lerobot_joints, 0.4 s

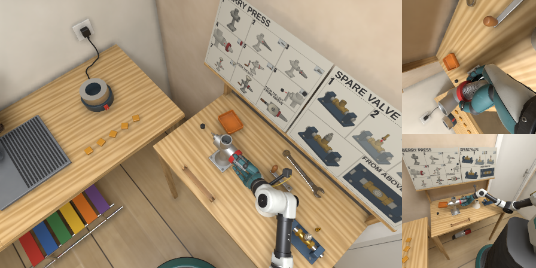R joints 21 22 93 -129 61 -63, 601 -153 983, 66 75 0, 33 -29 -90, 53, tips 15 14 124, 22 81 125, 4 83 125, -13 78 122, -27 80 109. Torso joints 348. Base. Camera 183 -70 1968, 45 6 -89, 12 -99 0
{"j1.pos": 20.9, "j2.pos": 22.3, "j3.pos": 93.2, "j4.pos": -129.3, "j5.pos": 61.0, "j6.pos": -62.6, "grip.pos": 56, "thumb_x.pos": 15.3, "thumb_y.pos": 13.8, "thumb_z.pos": 124.4, "index_x.pos": 21.6, "index_y.pos": 81.4, "index_z.pos": 125.1, "middle_x.pos": 3.9, "middle_y.pos": 83.0, "middle_z.pos": 125.2, "ring_x.pos": -12.6, "ring_y.pos": 77.5, "ring_z.pos": 121.6, "little_x.pos": -27.4, "little_y.pos": 80.2, "little_z.pos": 109.1, "t1.pos": 348.0, "forward.pos": 0.0, "left.pos": 0.0, "turn_left.pos": 0.0}

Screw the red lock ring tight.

{"j1.pos": 32.7, "j2.pos": 22.3, "j3.pos": 71.7, "j4.pos": -106.7, "j5.pos": 83.7, "j6.pos": -40.6, "grip.pos": 39, "thumb_x.pos": 15.1, "thumb_y.pos": 31.8, "thumb_z.pos": 121.4, "index_x.pos": 20.6, "index_y.pos": 68.4, "index_z.pos": 124.1, "middle_x.pos": 3.9, "middle_y.pos": 73.0, "middle_z.pos": 124.2, "ring_x.pos": -12.6, "ring_y.pos": 73.5, "ring_z.pos": 121.6, "little_x.pos": -27.4, "little_y.pos": 75.1, "little_z.pos": 109.1, "t1.pos": 347.9, "forward.pos": 0.0, "left.pos": 0.1, "turn_left.pos": 0.0}
